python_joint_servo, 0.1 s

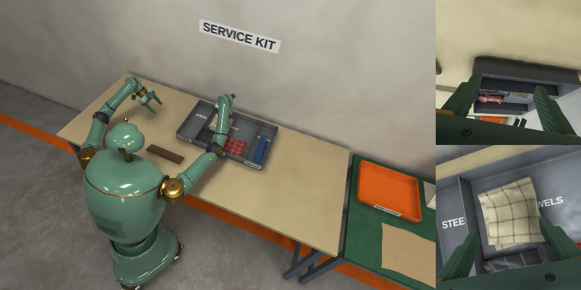R joints 108 21 -43 46 93 -117 -123, 774 -270 147, 42 11 -90, -2 -99 -13, 80. L joints 100 32 -46 80 134 -116 -5, 638 134 160, 12 -60 -79, 99 2 14, 70. Torso joints 150. Base. Camera -352 -580 1287, 60 17 -78, 36 -93 7
right.servo_j([1.880, 0.366, -0.755, 0.811, 1.617, -2.044, -2.147])
right.gripper.move(0.080)
left.servo_j([1.738, 0.555, -0.804, 1.394, 2.346, -2.030, -0.084])
left.gripper.move(0.070)
torso.move(0.150)
base.move(0.000, 0.000, 0.000)

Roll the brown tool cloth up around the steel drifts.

right.servo_j([1.863, 0.383, -0.748, 0.866, 1.655, -2.080, -2.129])
left.servo_j([1.730, 0.564, -0.805, 1.423, 2.344, -2.021, -0.072])
